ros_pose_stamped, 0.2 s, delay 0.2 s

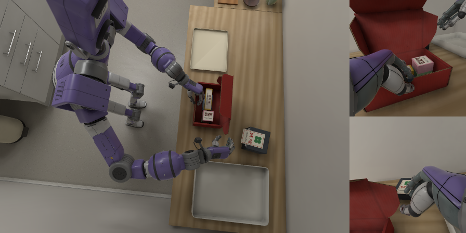R 656 -267 161, 30 65 -70, 95 -25 17, 30, tips 15 24 124, 21 69 125, 4 69 125, -12 70 121. L 517 -69 62, 18 -51 -84, -98 2 -22, 10, tips 15 -35 125, 24 -60 125, 6 -59 126, -10 -41 65. Base. Camera 428 -364 1058, -2 20 -98, 100 10 0
right_pose: {position: {x: 0.6564, y: -0.2672, z: 0.1612}, orientation: {x: -0.710, y: -0.587, z: -0.351, w: 0.167}}
right_gripper: {position: 0.0300}
right_thumb: {thumb_x: 0.0151, thumb_y: 0.0244, thumb_z: 0.1242}
right_index: {index_x: 0.0214, index_y: 0.0692, index_z: 0.1252}
right_middle: {middle_x: 0.0043, middle_y: 0.0695, middle_z: 0.1252}
right_ring: {ring_x: -0.0124, ring_y: 0.0700, ring_z: 0.1214}
left_pose: {position: {x: 0.5166, y: -0.0688, z: 0.0616}, orientation: {x: 0.651, y: -0.705, z: 0.258, w: 0.113}}
left_gripper: {position: 0.0096}
left_thumb: {thumb_x: 0.0154, thumb_y: -0.0351, thumb_z: 0.1249}
left_index: {index_x: 0.0242, index_y: -0.0604, index_z: 0.1253}
left_middle: {middle_x: 0.0061, middle_y: -0.0591, middle_z: 0.1255}
left_ring: {ring_x: -0.0099, ring_y: -0.0406, ring_z: 0.0646}
base: {forward: 0.0000, left: 0.0000, turn_left: 0.000}

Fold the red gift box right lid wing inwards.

right_pose: {position: {x: 0.6569, y: -0.2674, z: 0.1611}, orientation: {x: -0.710, y: -0.587, z: -0.351, w: 0.167}}
right_gripper: {position: 0.0304}
right_thumb: {thumb_x: 0.0150, thumb_y: 0.0245, thumb_z: 0.1243}
right_index: {index_x: 0.0214, index_y: 0.0693, index_z: 0.1252}
right_middle: {middle_x: 0.0043, middle_y: 0.0690, middle_z: 0.1250}
right_ring: {ring_x: -0.0124, ring_y: 0.0696, ring_z: 0.1214}
left_pose: {position: {x: 0.5156, y: -0.0690, z: 0.0558}, orientation: {x: 0.652, y: -0.703, z: 0.259, w: 0.119}}
left_gripper: {position: 0.0005}
left_thumb: {thumb_x: 0.0154, thumb_y: -0.0365, thumb_z: 0.1240}
left_index: {index_x: 0.0237, index_y: -0.0524, index_z: 0.1254}
left_middle: {middle_x: 0.0061, middle_y: -0.0508, middle_z: 0.1256}
left_ring: {ring_x: -0.0099, ring_y: -0.0405, ring_z: 0.0661}
